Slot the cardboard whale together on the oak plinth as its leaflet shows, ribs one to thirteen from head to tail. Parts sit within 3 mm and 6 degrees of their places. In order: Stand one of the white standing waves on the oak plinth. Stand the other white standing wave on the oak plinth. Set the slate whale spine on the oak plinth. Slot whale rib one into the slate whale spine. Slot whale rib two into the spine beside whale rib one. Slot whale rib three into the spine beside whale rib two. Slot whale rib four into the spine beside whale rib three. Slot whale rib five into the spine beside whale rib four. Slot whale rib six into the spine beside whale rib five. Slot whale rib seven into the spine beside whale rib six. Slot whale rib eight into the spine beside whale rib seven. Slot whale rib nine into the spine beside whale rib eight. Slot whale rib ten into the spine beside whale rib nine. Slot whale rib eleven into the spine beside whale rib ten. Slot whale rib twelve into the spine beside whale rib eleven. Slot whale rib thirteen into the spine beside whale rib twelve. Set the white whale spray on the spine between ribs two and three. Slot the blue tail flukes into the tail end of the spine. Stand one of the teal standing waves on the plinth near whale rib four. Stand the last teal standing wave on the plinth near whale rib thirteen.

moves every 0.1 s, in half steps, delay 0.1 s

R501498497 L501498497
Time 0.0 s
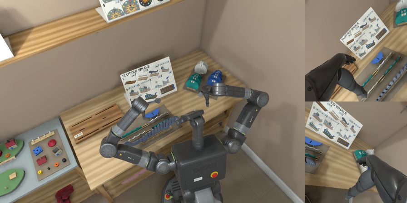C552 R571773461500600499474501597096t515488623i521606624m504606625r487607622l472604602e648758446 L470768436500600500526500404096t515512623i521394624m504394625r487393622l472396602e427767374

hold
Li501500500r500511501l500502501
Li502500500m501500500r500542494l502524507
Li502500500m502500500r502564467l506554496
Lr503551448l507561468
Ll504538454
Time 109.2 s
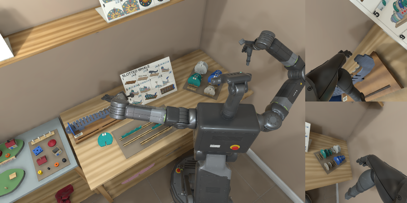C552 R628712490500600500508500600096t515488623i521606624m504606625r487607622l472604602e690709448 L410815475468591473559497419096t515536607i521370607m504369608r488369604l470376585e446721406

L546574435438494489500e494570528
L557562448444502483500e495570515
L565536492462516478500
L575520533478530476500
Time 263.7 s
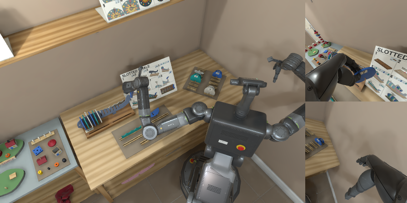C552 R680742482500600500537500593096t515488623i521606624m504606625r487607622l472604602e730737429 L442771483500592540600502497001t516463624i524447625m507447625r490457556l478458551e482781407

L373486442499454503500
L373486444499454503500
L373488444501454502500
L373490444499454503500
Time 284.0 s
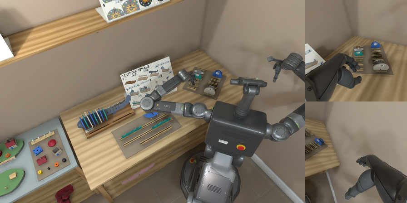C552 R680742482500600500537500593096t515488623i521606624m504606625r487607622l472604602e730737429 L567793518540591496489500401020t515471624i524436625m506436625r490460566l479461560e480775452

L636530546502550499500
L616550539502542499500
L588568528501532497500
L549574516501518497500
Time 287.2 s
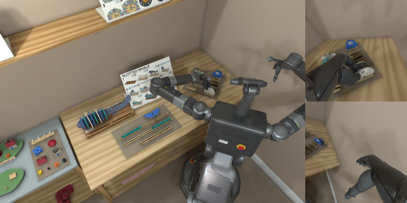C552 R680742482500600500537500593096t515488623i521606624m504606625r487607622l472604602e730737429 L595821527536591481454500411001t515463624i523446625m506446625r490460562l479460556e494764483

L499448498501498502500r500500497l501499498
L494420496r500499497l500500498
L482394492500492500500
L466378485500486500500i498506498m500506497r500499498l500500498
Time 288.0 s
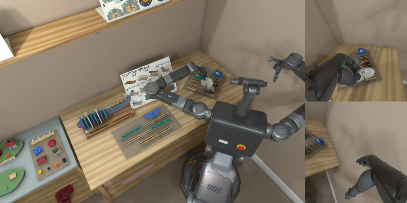C552 R680742482500600500537500593096t515488623i521606624m504606625r487607622l472604602e730737429 L582787522539591489471501404001t515463624i524447625m506446625r490459557l479460552e487763473

L377450457500452500500e466558412
L371462455500450500500t502487496r499499499e473568412
L369474454500448500500e483572417
L367482455498448501500e491568420
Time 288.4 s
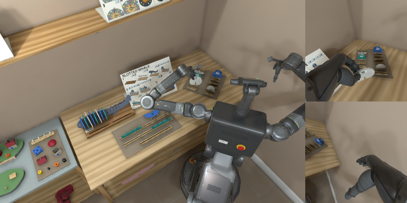C552 R680742482500600500537500593096t515488623i521606624m504606625r487607622l472604602e730737429 L554777514541591504508501400001t515463624i524447625m506446625r490458556l478459551e480777452

L366492453499446503500e499564425
L367496455499446503500e504556426
L367498455499446503500e502538409
L365498455498448501500e503506385
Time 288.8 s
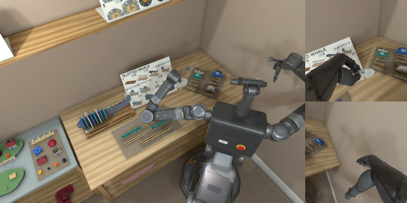C552 R680742482500600500537500593096t515488623i521606624m504606625r487607622l472604602e730737429 L528776506537591519542501409001t515463624i524447625m506446625r490458556l478459551e480788435

L367498455499448503500e506482371
L369494456501446502500e512480382
L368494457501446502500e517494410
L370494458501448502500e518504435
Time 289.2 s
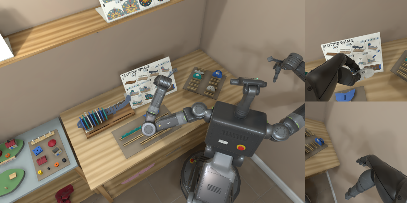C552 R680742482500600500537500593096t515488623i521606624m504606625r487607622l472604602e730737429 L501776497528591530571501430001t515463624i524447625m506446625r490458556l478459551e482787413

L370498458499448503500e516506453
L370498458499446503500e514502458
L370496458499446503500e510494466
L368496458499446503500e507486474
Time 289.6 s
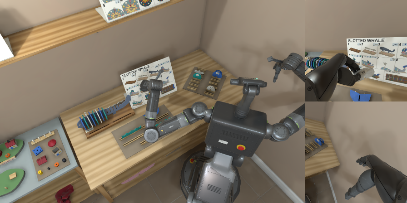C552 R680742482500600500537500593096t515488623i521606624m504606625r487607622l472604602e730737429 L478776490517591537589501455001t515463624i524447625m506446625r490458556l478459551e484788406

L371496460499446503500e502486484
L371496460501446502500e501482487
L371498460501446502500e498478494
L372498461499446503500e493476505
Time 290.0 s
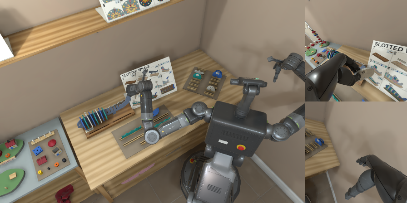C552 R680742482500600500537500593096t515488623i521606624m504606625r487607622l472604602e730737429 L451775481503591541599501490001t515463624i524447625m506446625r490458556l478459551e485785402

L372498463499446503500
L370498464499446503500
L370500462499446503500
L373504465499448503500
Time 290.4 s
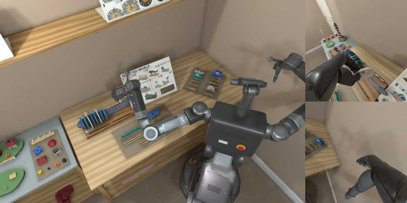C552 R680742482500600500537500593096t515488623i521606624m504606625r487607622l472604602e730737429 L421775472487592538595501530001t515463624i524447625m506446625r490458556l478459551e483778405

L387518468499454503500
L410532477500462504500
L447546486500476504500
L480554497e502534506
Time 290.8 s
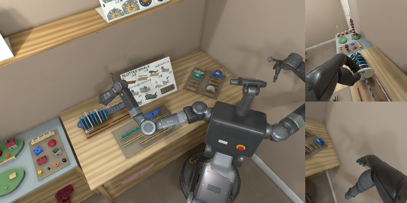C552 R680742482500600500537500593096t515488623i521606624m504606625r487607622l472604602e730737429 L403781467477592533585502553001t515463624i524447625m506446625r490458556l478459551e480775411

L499546503
L504532505
L503514503
hold
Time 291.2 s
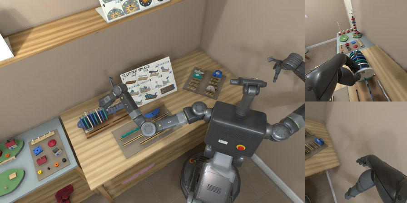C552 R680742482500600500537500593096t515488623i521606624m504606625r487607622l472604602e730737429 L402789467476591533584503554001t515463624i524447625m506446625r490458556l478459551e481780410

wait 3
L503496503i499506498r500499500
L504496505
hold
hold
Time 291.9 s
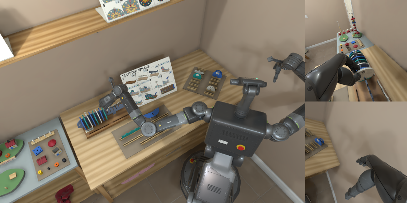C552 R680742482500600500537500593096t515488623i521606624m504606625r487607622l472604602e730737429 L402789467476591533584503554001t515463624i524446626m506446625r490457556l478459551e481780410

hold
L503502503498498501500
L501510504496498500500
L501520504
L501528504
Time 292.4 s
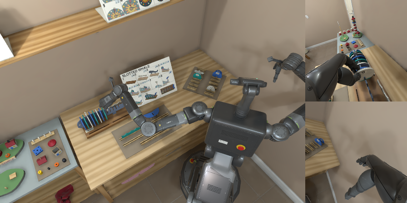C552 R680742482500600500537500593096t515488623i521606624m504606625r487607622l472604602e730737429 L402790467476592531584504554001t515463624i524446626m506446625r490457556l478459551e481780411

L503540501
L503552501
L504560499
L504558499501498502500
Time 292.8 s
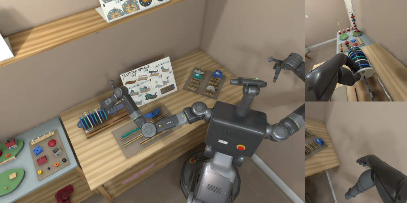C552 R680742482500600500537500593096t515488623i521606624m504606625r487607622l472604602e730737429 L402799467476592531584504554001t515463624i524446626m506446625r490457556l478459551e482785409

L503542501
L503526501
L503510501
hold
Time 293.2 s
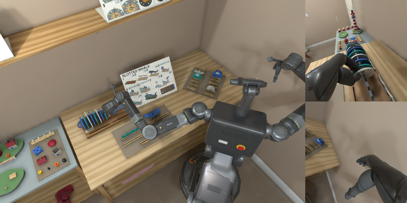C552 R680742482500600500537500593096t515488623i521606624m504606625r487607622l472604602e730737429 L402808467475592531583504555001t515463624i524446626m506446625r490457556l478459551e484788408

hold
L503494501t500490497i499505498m500505498
L505490502t500497499i500502499m500502499
L506482504t500501500i500499500m500499500
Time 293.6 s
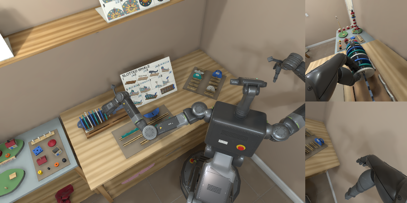C552 R680742482500600500537500593096t515488623i521606624m504606625r487607622l472604602e730737429 L402807467475592531583504555002t515463624i525446626m507446625r490457556l478459551e484787408

L508474503t500501500i500499500
L509464501498500501500t500502500i499498500m500498500
L512460498t500502500i499498500m500497500
L515456501500502500500t500506500i500494500m500493500r500501501l500501501
